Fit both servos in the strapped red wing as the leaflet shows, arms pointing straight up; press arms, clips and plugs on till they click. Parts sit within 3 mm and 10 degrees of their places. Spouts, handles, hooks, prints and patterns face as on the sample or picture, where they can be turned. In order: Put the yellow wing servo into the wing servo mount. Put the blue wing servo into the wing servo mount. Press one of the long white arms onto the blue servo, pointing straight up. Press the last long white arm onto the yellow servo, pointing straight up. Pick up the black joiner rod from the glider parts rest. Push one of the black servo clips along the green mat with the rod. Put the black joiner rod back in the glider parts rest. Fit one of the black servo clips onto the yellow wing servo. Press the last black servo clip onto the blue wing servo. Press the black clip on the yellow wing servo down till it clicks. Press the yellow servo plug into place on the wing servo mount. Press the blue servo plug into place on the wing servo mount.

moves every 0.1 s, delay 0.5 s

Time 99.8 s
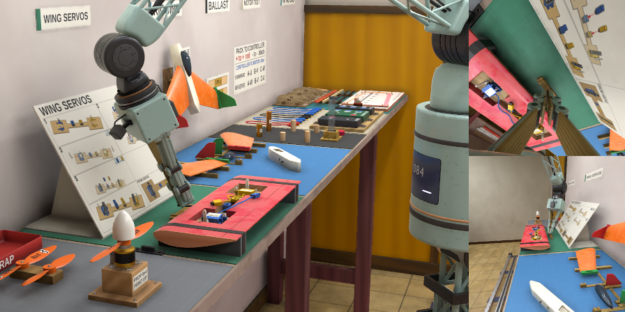C513 R473617637535592519453500588003e519455654

R497500506500488500500
R494500505500488500500
R492500505500488500500
R491500505501491500500
R491500506501494500500
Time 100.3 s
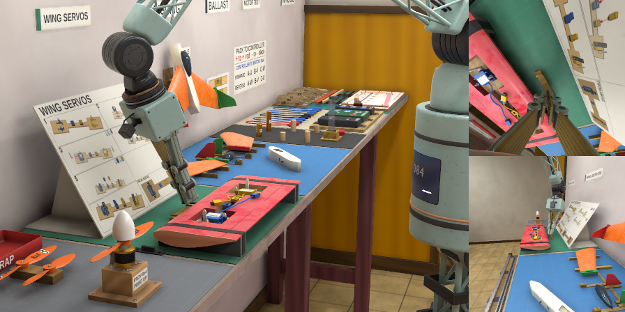C513 R475616642532592523442500582003e520452655

R491500506
R492500505
R494499503
R496496500
R497490498
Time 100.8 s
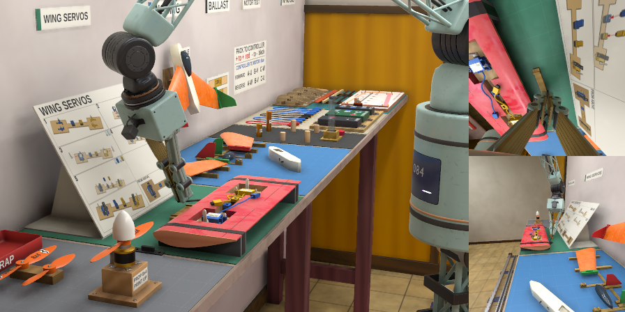C513 R471616645528592529428500570003e521452654

R497484497
R497480497
R498479498
R499482499
R499488499
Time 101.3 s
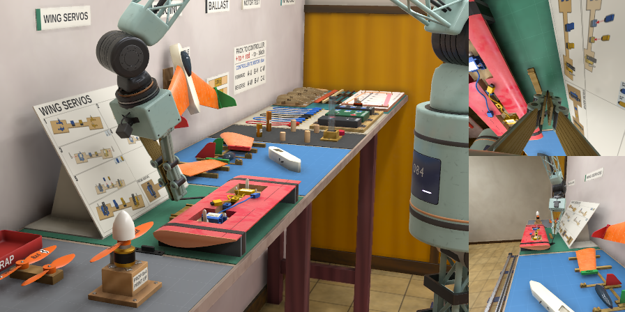C513 R468615646528592529427500569003e519453655

R499495500
hold
hold
hold
R502497503500499500500
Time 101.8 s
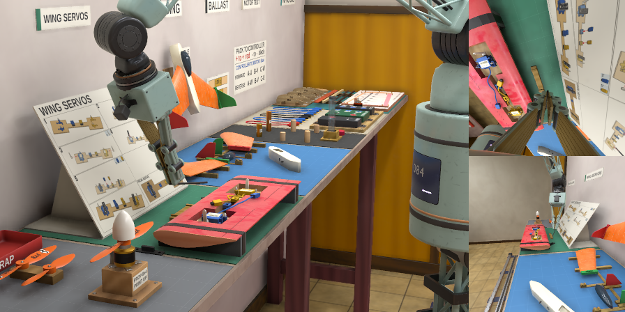C513 R467606645527592529427500568003e523448655

R503493508
R507488519501498500500
R510487531501497500500
R516488544502495499500
R519490554502494499500
R521493559503494498500
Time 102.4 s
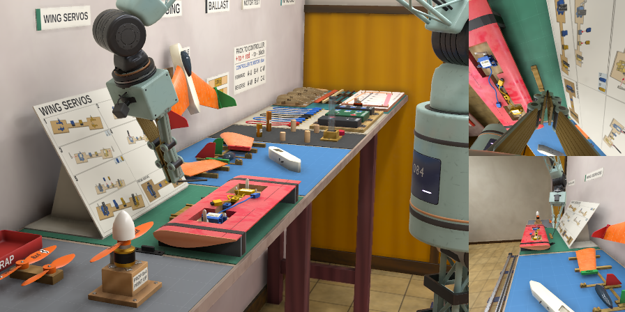C513 R467605645528592529427500568003e523448656

R521496561503494498500
R521499562504494498500
R522499562504494498500
R522499562504494498500
R522500562504494498500
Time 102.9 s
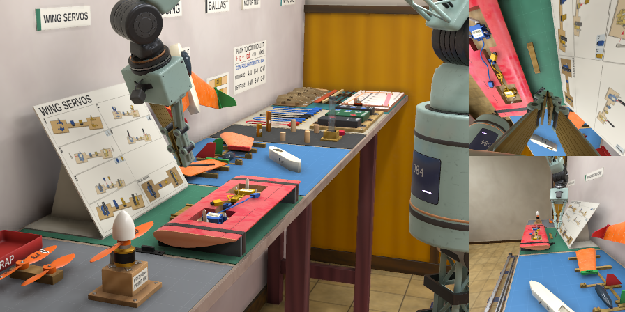C513 R473599663525591532422499563003e528437665

R521502562505494498500
R521503562505493498500
R521504562505493498500
R522506561504494498500
R521511559504494498500
